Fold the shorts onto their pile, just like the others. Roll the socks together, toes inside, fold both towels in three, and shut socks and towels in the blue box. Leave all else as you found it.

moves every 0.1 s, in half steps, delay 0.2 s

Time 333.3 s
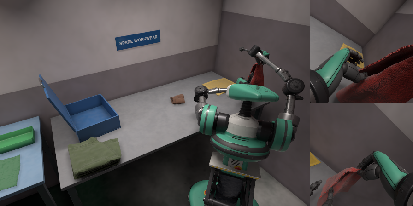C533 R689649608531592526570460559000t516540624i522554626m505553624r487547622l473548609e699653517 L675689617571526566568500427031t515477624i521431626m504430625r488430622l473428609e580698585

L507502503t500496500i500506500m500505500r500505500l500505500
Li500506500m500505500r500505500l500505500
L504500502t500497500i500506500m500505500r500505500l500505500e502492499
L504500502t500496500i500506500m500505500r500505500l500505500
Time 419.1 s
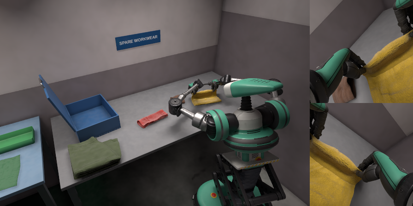C533 R624729651491597525471474592002t517535624i521551626m504552627r487547621l473549609e715689584 L580729641497597526510526404001t515465625i523448626m503449626r487453622l472451609e525697542

R508506453515500504500 L509506454514500502500
R511518453515500504500 L509516454514500502500
R510522456512500503500 L509522457513502501500
R508524463512500503500t502533485 L509526461513502501500
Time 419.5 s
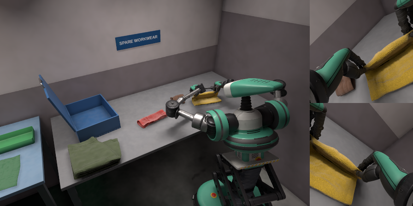C533 R626730643489594533471465589002t518535624i521551626m505552627r487547621l473549609e722690581 L581730633496594535510535407001t516464625i523448626m507449626r487453622l472451609e520699536

R506526467510500503500 L508526467510500500500
R506528474507500503500 L505526472508500501500
R504524482506500501500 L503524480506500501500m498512494
R502520486504500502500 L502520486504500499500
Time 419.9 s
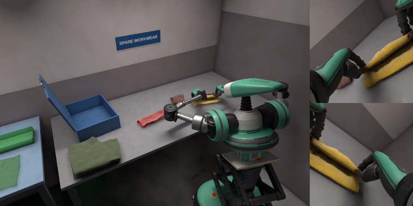C533 R627735636487590541473457586002t518535624i521551626m505552627r487547621l473549609e725694580 L583735626496590542509543410001t516464624i523448626m507449626r487453622l472451609e517703532

R501510492 L503512493
R500504497 L500504497
hold
hold
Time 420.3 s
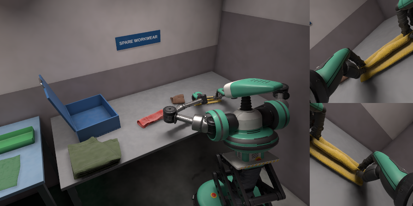C533 R628738634486589543473455585002t518535624i521551626m505552627r487547621l473549609e726696580 L583738623496589545509545411001t516464624i523448626m506448627r487453622l472451609e516705531

R500500500499500498500 L500500500498500501500
R500500500490500497500t501528488i498483492m499491494r500503501l499503500 L500500500490500500500t502471488i497516493m499508495r500497500l499498500e502486506
R501500502484500494500t499511495i500501499m499504498r500511501l498508501e494480502 L500500500482500498500t501489495i498501498m498496498r500489501l498491501
R501500502478500493500t498492499i499514500m499513499r499520501l498520501 L500498503476500497500t499508500i498485500m499487500r500480501l499479501
R498500501477500492500t497485501i498519500m500516500r500521500l500521500 L501498502476500497500t499515500i499481500m500484500r500481500l501478500
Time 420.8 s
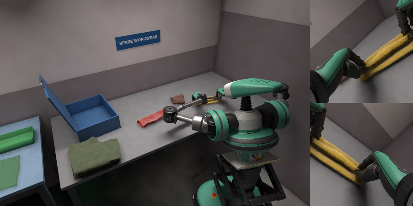C533 R628739634488592537472461588002t518536624i523552626m504554626r487551622l472552610e725694580 L583739623496592539510539409002t516464624i524447626m504447626r487449622l471448610e517703532

R497502500475500493500t497482501i499518499m500515499 L500498500476500497500t499518501i498482499m500486499
R498500501475500493500t499490501i500510499m500509499r501507499l501507499 L500502500474500499500t500510500i499490499m500490499r500492499l502493499
R501500502474500491500t500497500i500503499l501503499 L500500503473500497500t500503500i499497500m500495500
R500500503473500490500t500501500m500501500 L498500504472500498500t500499500
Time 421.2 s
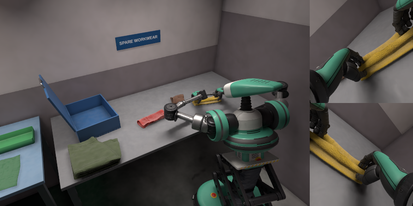C533 R628739634492597524471475592035t515522624i521571625m504571625r487571622l472572610e722691581 L583739623498597525510525404034t515478624i521428625m504431625r487431622l472427610e519700535

R500500503471500491500t500501500r500501500 L500500503472500498500i500501500
R498498501473500493500 L500500503470500497500
R500500503473502493500m500499500 L500498503470498497500
R498500501474500491500 L501498502473498497500
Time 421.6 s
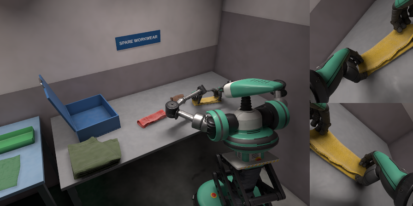C533 R628740634499600502470498595037t515521624i521572625m504573625r488573622l472574609e718689583 L583739623500600503510503401037t515479624i521428625m504427625r487427622l473425609e522698539

R501500494481500494500t500501500i500501500m500501500r500498500l500499500 L501500494482500498500
R502498486490500497500t500506499i500499500m501500500r500496500l500496500 L502500486490500500500
R505498477496500498500t500508499i500497500m500499500r500496500 L504498478494500499500e497490495
R505498469496500498500 L506498471496500501500
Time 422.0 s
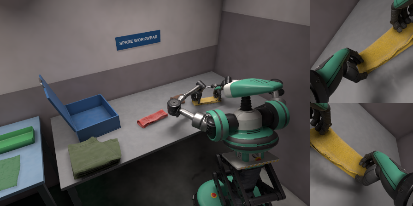C533 R628740632503599489470512595035t515523624i521573625m504573625r488571622l472573609e715688584 L584739621501599488511488401036t515479624i521428625m504427625r487427622l473425609e525697542

R508498463m500498500r500498500l500498500 L509498464
R508496460500500500500t500493501i500502501m500501501r500504500l500504500 L508496460500500500500
R508494460503500500500 L508494460504500499500
R508492463506500501500t500494501i500502500m500501500 L506492461506500501500
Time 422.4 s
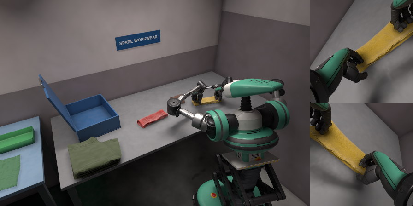C533 R630740626504599487470514595027t515529623i521570625m504571625r488568622l472570609e718688583 L585739616501599487511486401036t515479624i521428625m504427625r487427622l473425609e523696540

R505484469510500503500 L505484469508500501500
R505474479511500505500 L505474479510500500500
R504464485512500503500 L505464487513500501500
R503458490512500503500e513480488 L503458490513500501500
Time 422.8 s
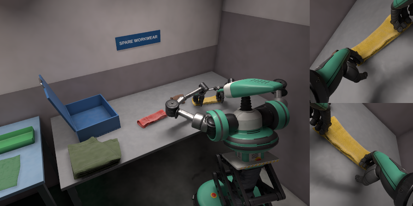C533 R631736619502600493470507595036t515521625i521572625m504572625r488573622l472575609e722687581 L586736609501600493511493401036t515479624i521428625m504427625r487427622l473425609e520696536

R501458494512498503500 L501458494513502501500
R499462498510498503500 L500462497511502502500
R495466503510494503500 L502466503511502502500e497484492
R495470506510492503500 L504470509511502502500
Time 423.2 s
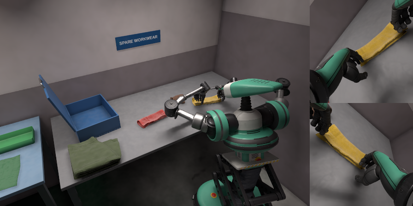C533 R631729618499600501469499595036t515521625i521572625m504572625r488573622l472575609e724684579 L587729608500600501510501401036t515479624i521428625m504427625r487427622l473425609e519694534

R491474509510490503500 L505476514510504500500
R491478511508490504500 L503480515507504500500
R492484513507490503500 L502484513506504501500
R495488511504492502500 L503488510504504499500
